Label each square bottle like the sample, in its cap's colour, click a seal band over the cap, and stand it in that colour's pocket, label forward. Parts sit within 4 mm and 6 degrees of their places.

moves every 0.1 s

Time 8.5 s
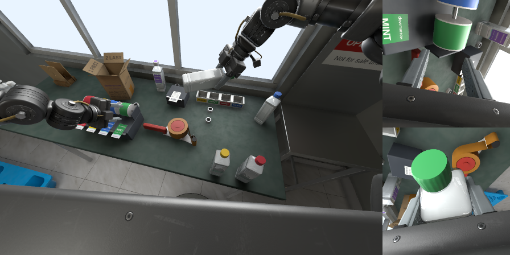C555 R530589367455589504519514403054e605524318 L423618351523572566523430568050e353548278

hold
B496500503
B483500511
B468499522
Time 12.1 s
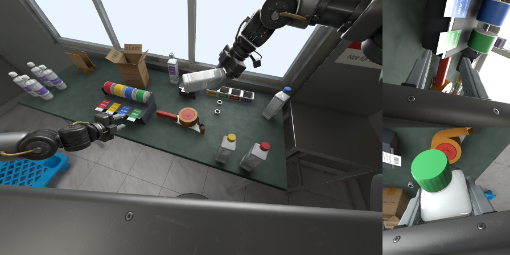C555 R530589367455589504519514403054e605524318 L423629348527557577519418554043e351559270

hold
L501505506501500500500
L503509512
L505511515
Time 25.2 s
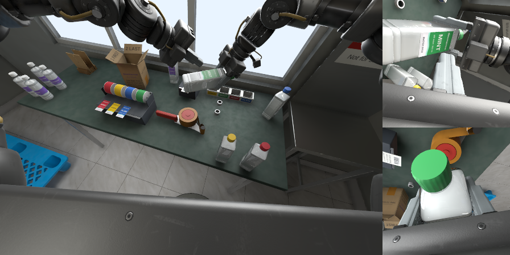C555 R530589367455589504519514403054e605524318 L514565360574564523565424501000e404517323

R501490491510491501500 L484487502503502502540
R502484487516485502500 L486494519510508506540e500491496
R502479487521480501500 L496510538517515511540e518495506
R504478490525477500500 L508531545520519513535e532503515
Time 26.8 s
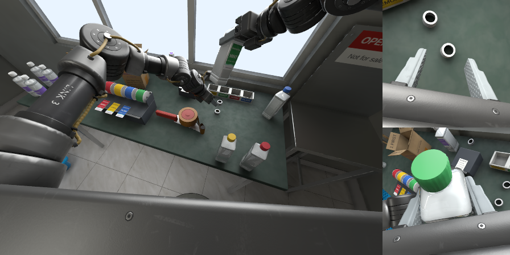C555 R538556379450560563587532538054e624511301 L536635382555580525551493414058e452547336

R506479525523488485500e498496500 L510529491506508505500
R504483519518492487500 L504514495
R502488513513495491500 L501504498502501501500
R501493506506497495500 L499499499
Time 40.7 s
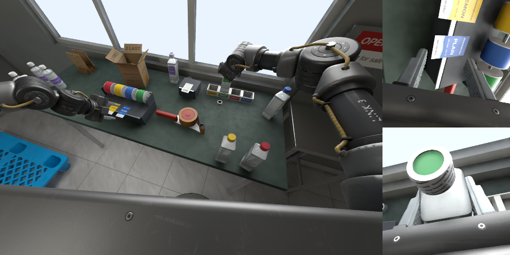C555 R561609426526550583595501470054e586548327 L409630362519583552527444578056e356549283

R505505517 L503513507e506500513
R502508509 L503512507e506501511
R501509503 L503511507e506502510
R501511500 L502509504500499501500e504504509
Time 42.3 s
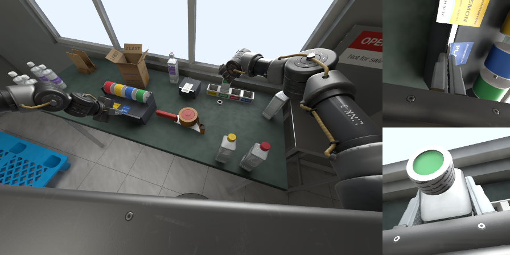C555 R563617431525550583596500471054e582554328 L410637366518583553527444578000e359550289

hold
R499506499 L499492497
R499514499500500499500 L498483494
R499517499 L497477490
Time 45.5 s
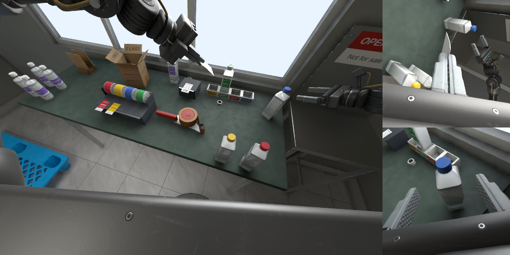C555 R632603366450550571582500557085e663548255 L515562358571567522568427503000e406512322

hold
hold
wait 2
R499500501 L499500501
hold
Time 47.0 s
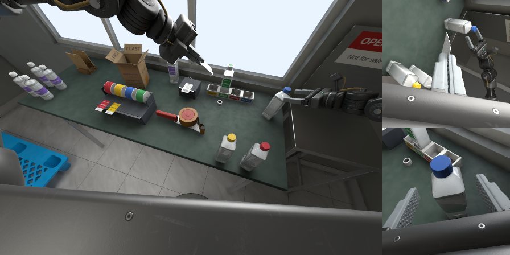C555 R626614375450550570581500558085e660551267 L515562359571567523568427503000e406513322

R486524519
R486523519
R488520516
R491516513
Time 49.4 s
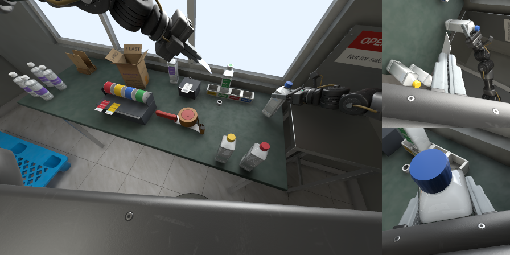C555 R614617384449553568584512553054e654554278 L512559358571566523568426502000e403512320

R448469497474513517500e491473516 L504504500e500500501
R442474496471516518500 L507508503e508503505
R439479494469517518500 L506506502
R437479491469519517500 L503502500500499500500
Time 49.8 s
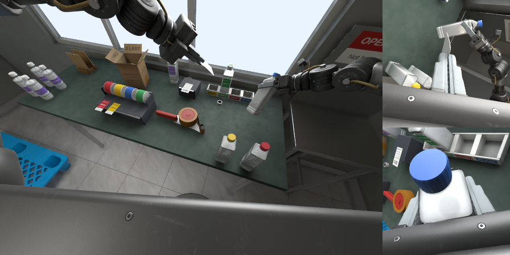C555 R590608382448566554584550520054e650544286 L515562359571566523568426502000e406513321

R437481489470520514500
R435482487470520513500e470480533
R436483486469521512500e466480534
R439485486469523511500e463482533
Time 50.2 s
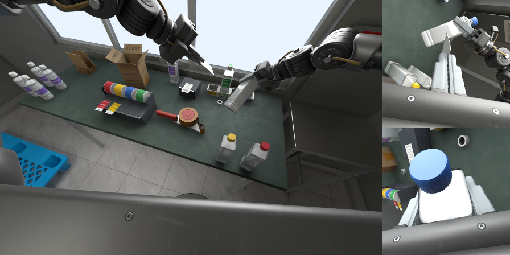C555 R565601377449577538573562471054e639536299 L515562358571566524567426503000e406513322

R441485485469524509500e460483532
R445485484469524508500e458484530 L500500500
R450484484469525506500
R454484484470526505500
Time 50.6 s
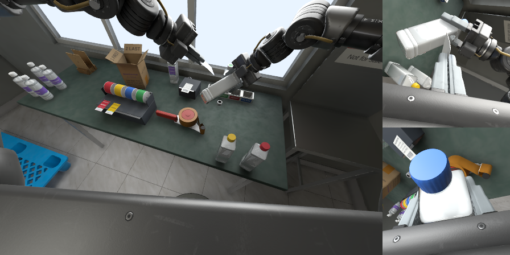C555 R542596371452585520549545425054e622530311 L515562359571566524567426503000e406513322

R460485485472525503500
R468486487475522502500
R478488490480517501500
R487490493486513500500
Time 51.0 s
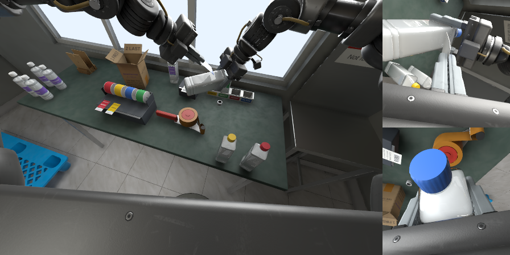C555 R531591366455589507525520405054e608526318 L515562359571566524567426503000e406513322

R495494496493507500500
hold
R500498499
R500498499500500502500
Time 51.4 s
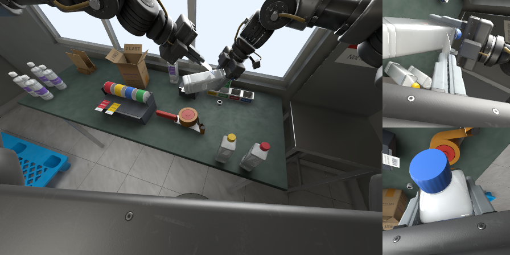C555 R530590366456590504519514403054e605526319 L515562359571566524567426503000e406513322

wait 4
L500499499
hold
hold
B500500498
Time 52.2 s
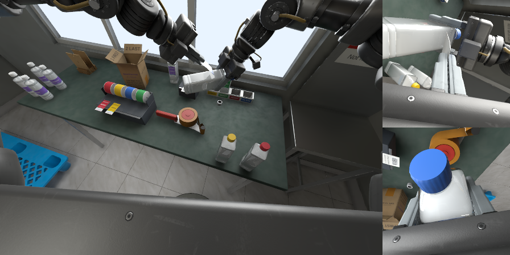C555 R530590365455589504519514403054e605526319 L515562359571566524567426503000e406513322

B502500491
B504500481
R502498499 L501500499 B506500469
R503499500499500502500 B507500458
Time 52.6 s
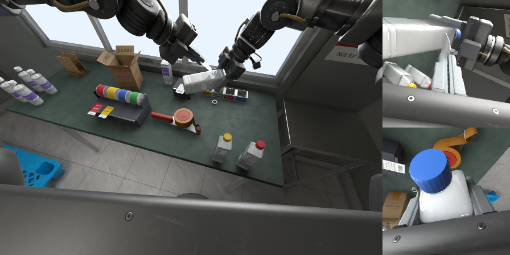C555 R530590365456590504519514403054e605526320 L515562358572566524567426503000e405513320

R503498499 L503500500 B509500449
R502498499 L503499499 B511499442
L501499499500501500500 B513499434
R501498500 B514499428
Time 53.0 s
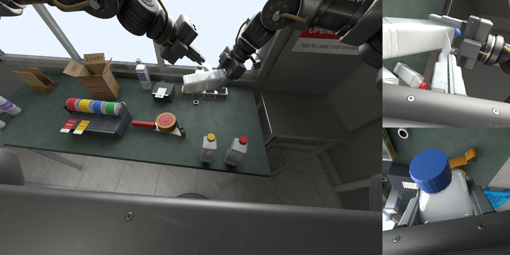C555 R530590365455589504519513403054e604526320 L515561358572566523567426502000e404513318

L501500500 B515499422
B515499417
B516499414
B516498414
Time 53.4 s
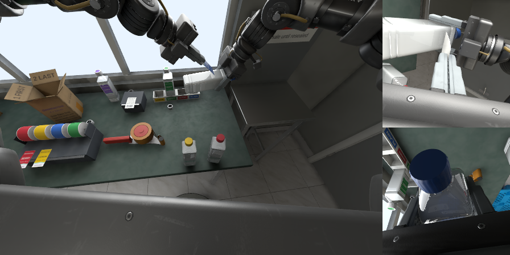C555 R530590365455589504519513403054e603526321 L515562358572566523567426502000e403513318

R500498498 B517498413
B516498417
B515499421
B514499425
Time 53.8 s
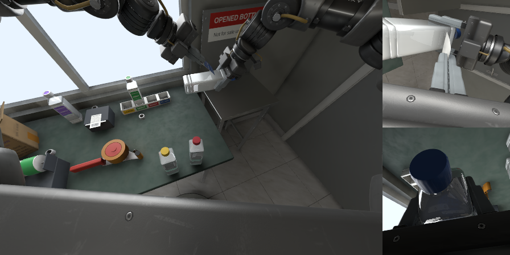C555 R530590365455589503519513403054e604526320 L515562358572566523567426502000e403513318

B514499431
B513499436
B511499444
R499498500 B509499454
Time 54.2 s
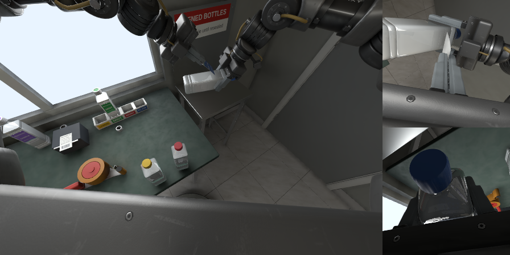C555 R530590365455589504519513403054e604526319 L515562358572566523567426502000e404513319

R498497499 L498499498 B507499464
B505499475
B503499485
R497498499 L497499499
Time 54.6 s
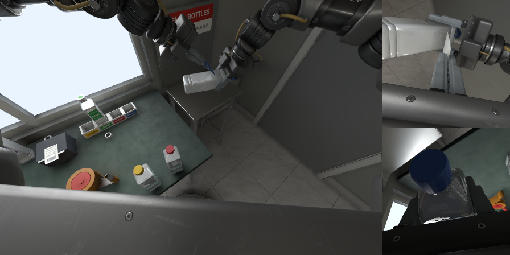C555 R530590365455589504519513403054e606526319 L515562358572566523567426502000e406513321

R498498499
hold
hold
hold
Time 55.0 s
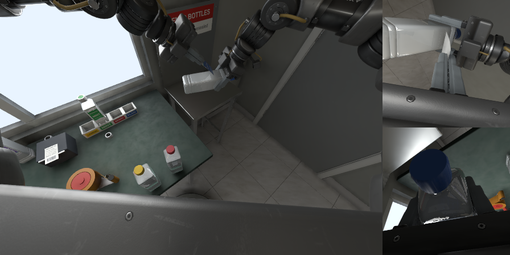C555 R530590365455589504519513403054e606526319 L515562358572566523567426502000e406513322

L502501500 B500500500
L505508501500500501500
L508516503499499503500
L508519503499499505500
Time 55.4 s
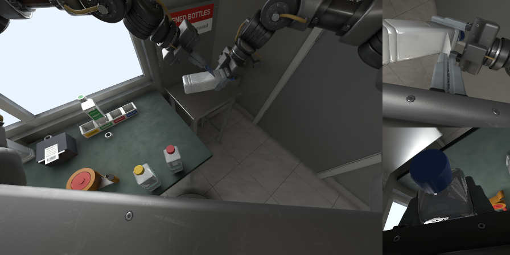C555 R530590365455589504519513403054e606526319 L517566359570568523569428503000e408514323

L505517503499499506500
L501514502499499507500
L498511500499499507500
L498510499499499506500
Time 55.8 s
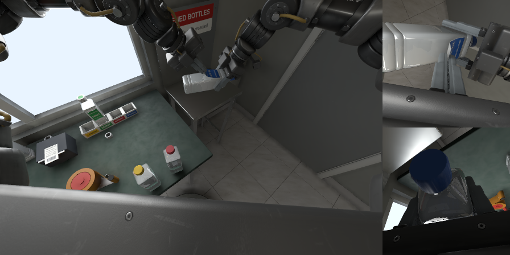C555 R530590365455589504519513403054e606526319 L517572360563575522576435505000e414513325

L498511501499499505500
L499511501
L499509501
L499506500
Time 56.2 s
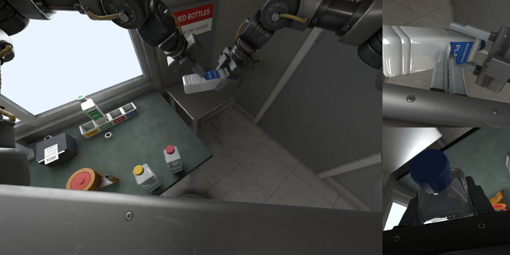C555 R530591365455589504519513403054e606526319 L517576361560577522578437506000e416513326

hold
hold
hold
hold
L500500499500500500500
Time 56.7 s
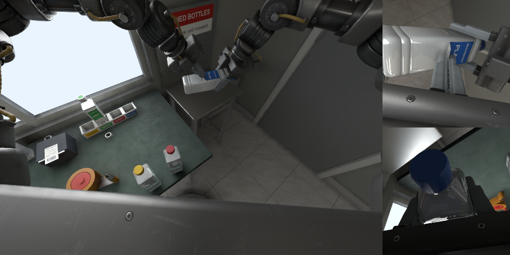C555 R530591365456590504519513403054e605526319 L517576361560577522578437506000e416514326

hold
hold
hold
L500501500500500500512
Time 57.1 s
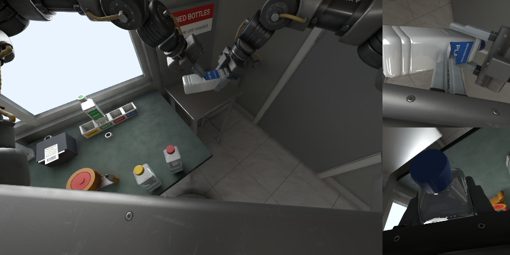C555 R530590365455589504519513403054e606526319 L517576361561576522577437506000e416514326

hold
hold
L499501499
hold
hold
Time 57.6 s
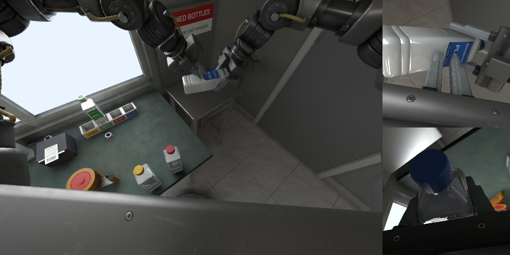C555 R530590365456589504519513403054e605526319 L517576361561576522577437506012e416514326

hold
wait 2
L496500499500500500500
L491500498500500499500
L489500497501500496500
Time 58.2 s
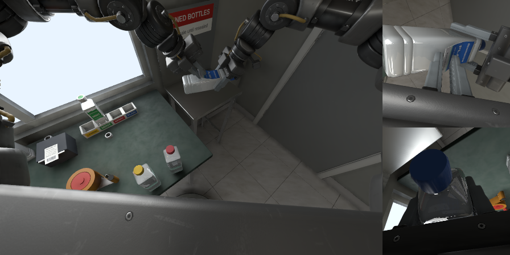C555 R529590365455589504519513403054e605526319 L516575361562576522577436506012e414515326

L489500497501500494500
L490499497501501493500
L492499498501502493500
L493498498502501492500
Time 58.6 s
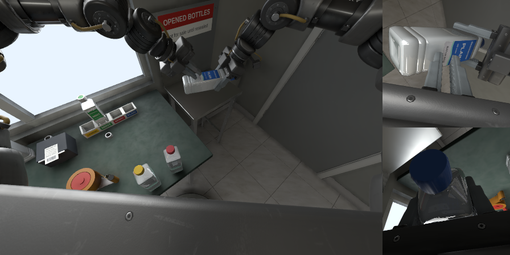C555 R530590365455589504519513403054e606526319 L512575360568569522570429504012e405520324

L494498498502501492500
L495498498
hold
L500499499500500499500
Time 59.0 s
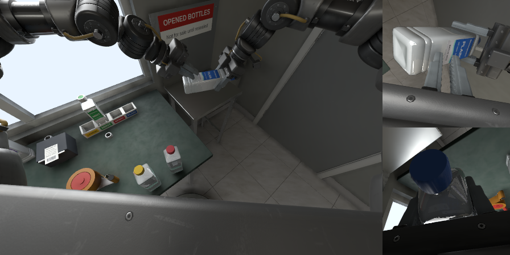C555 R530590365455589504519513403054e606526319 L510575359573564523565424502012e400524323

L501499499500500499488
L500500499500500500500
hold
hold
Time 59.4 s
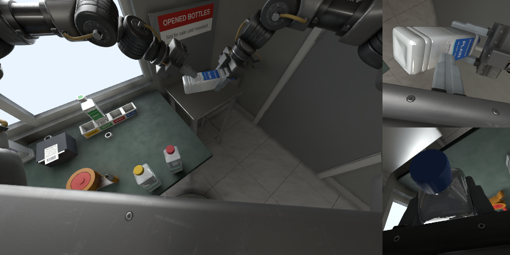C555 R530590365455589504519513403054e606526319 L510575359574564523565424502000e399524323

hold
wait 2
L512498502
L524496504
L536496506e533493512
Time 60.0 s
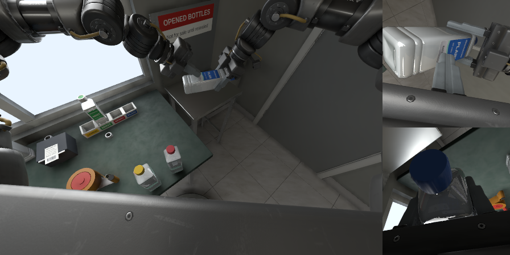C555 R530590365455589504519513403054e606526319 L515574360574564523565424502000e404524325

L541497507
L537497506
L527499505
L514504503
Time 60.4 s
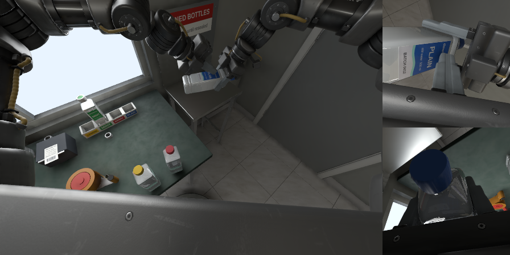C555 R530590365455589504519513403054e605526319 L528574363573564523565424502000e417522329

L504508501
L500506500
L499502500
L500498499
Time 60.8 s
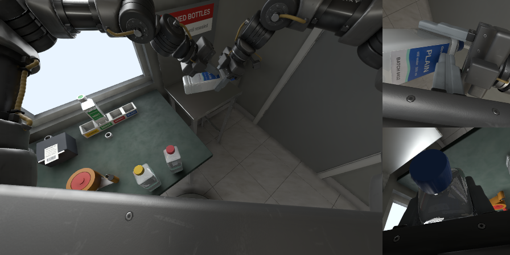C555 R530591365455589504519513403054e606526319 L530575363574563523565424502000e419523330

L498495498
L488496496
L478499495
L482504497
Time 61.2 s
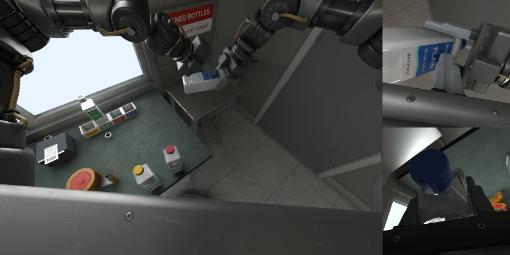C555 R530590365455589504519513403054e605526319 L527574363574564523565424502000e414523329

L492506499
L500505500
hold
L501498499
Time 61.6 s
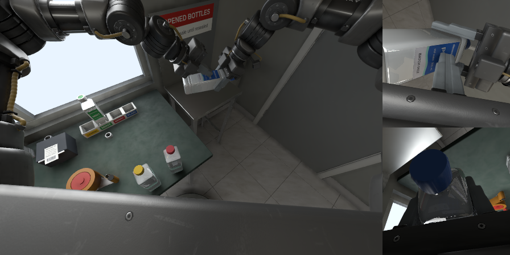C555 R530591365455589504519513403054e605526319 L524576362574563523565424502000e413524329

L497495498e498493497
L487495496
L478499495
L482505497
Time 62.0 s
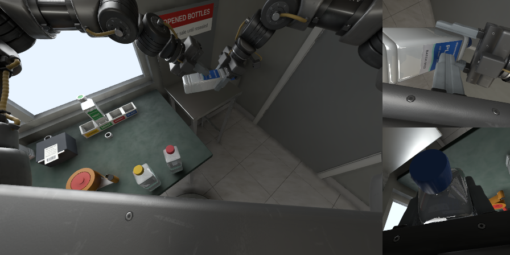C555 R530590365455589504519513403054e606526319 L519574361574564523565424502000e408523327

L492508499
hold
hold
L501497499
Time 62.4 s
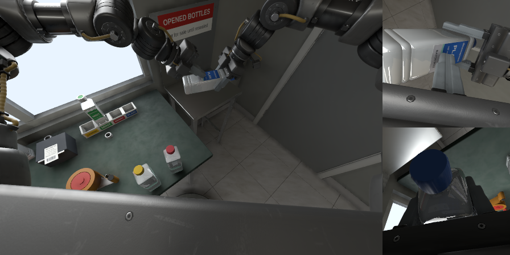C555 R530591365456590504519513403054e605526319 L517576361574563523565424502000e407524326

L499492498
L497484496
L495478495
L494475495
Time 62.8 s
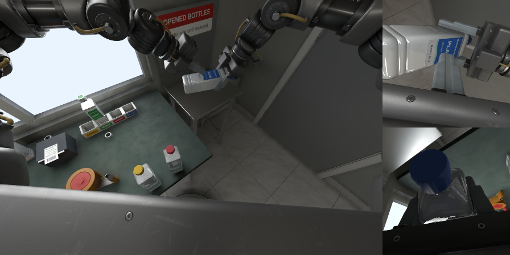C555 R530590365455589504519513403054e606526319 L516571360574564523565424502000e406521325

L494477495
L496486496
hold
hold
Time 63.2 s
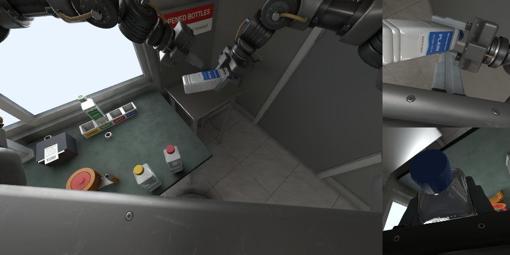C555 R530590365455589504519513403054e606526319 L515565359574564523565424502000e404518323

hold
hold
R498491494505496501500 L490492497500500500540e491495494
R495484488510491501500 L478486495500500500540e479492487
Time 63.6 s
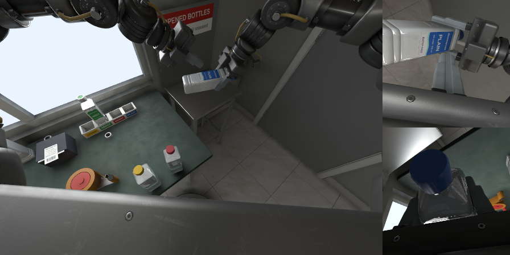C555 R529589365455589505521516403054e606526318 L513564359574564523565424502000e403517322

R492475483516485501500 L460488493501500500540e464497479
R490470481521480501500 L445495494500500500540e452505473
R488468483525477500500 L435504495e447514469
R488470486527477499500 L432510495e448519466
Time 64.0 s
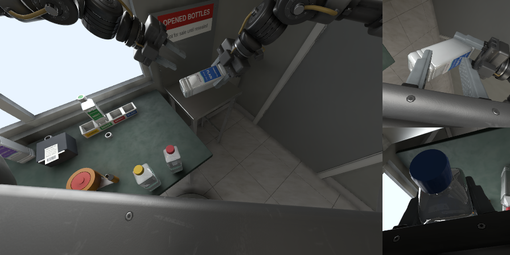C555 R526579358452586518545541421054e612519314 L493562357574563523565424502046e385519312

R489474491528477497500 L433517495e450522463
R490476496528477495500 L434519495499500501500e456521462
R491479500528477493500 L434522494497498503500e463519463
R490483504528478492500 L434524493495495505500e470516465
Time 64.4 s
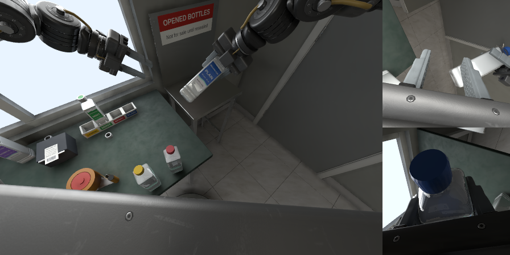C555 R522569356450579536570561462054e614513310 L465569355573565523566425504046e367528296

R491487508528480491500 L434526493492493508500e477512470
R492490512528480490500 L434528493490491510500e482508473
R493494515528481488500 L435529494490490510500e485507476
R492497517528482486500 L434530494490489511500
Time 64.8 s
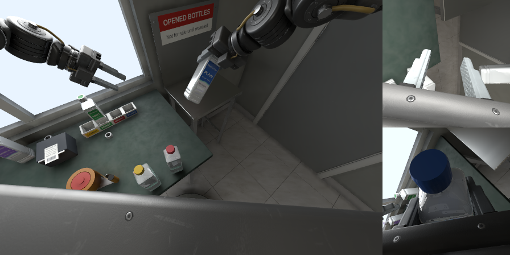C555 R518566361449569552583554509054e613512310 L438581352562575523572434521046e358532284

R491500519528483485500 L434530493490489511500
R492504521527484484500 L434530493491489511500
R493506521526486484500 L434531493492489511500
R495508520523489485500 L435531493493489511500
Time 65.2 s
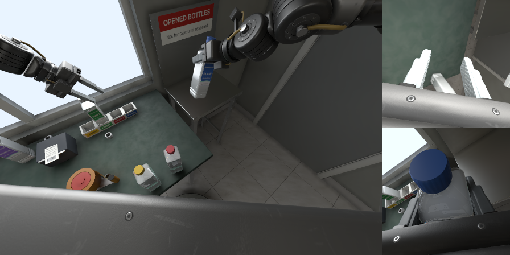C555 R514567370451557566586523545054e609515313 L411594349547586521576448540046e354537277

R496508516518491488500e492508507 L435532493493488511500e495507489
R498506511512494491500e494505504 L435532493493488511500e496505491
R499502505506497495500e496502502 L435531492494488511500
Re498501501 L434532491494487511500
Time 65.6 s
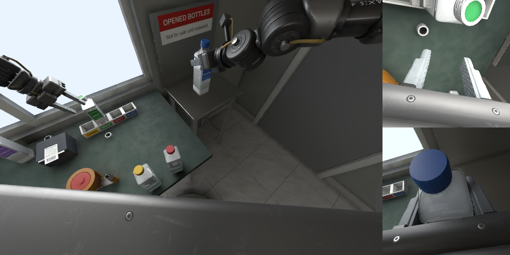C555 R513570375452550572583501555054e607518315 L387605346534592519575461554046e352540272

L434532492495487512500
L435533492495487512500
R500499499500500500500 L435532492495486512500
L435532492496486513500
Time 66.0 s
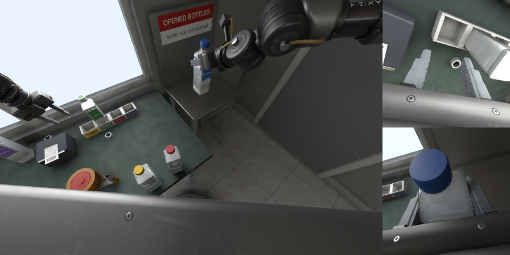C555 R513570375452550572583501555054e607518315 L357621342515598515566479572046e351544271

L434533492497485514500
L435533492497485514500
R501498499 L438531492498485514500
L444527493498486513500
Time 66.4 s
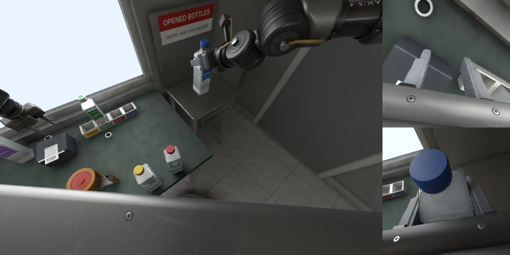C555 R513570375452550572583500555054e607518315 L334633338497599512554492583046e352547274

L457520494499488511500
L469513497500492509500
L484506499501496506500
hold
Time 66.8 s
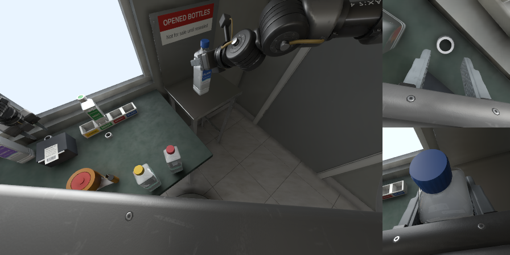C555 R513570375452550572583501555054e607518315 L318641335482598509543499591046e353550277

L500499500500499501500
L500499501
hold
hold
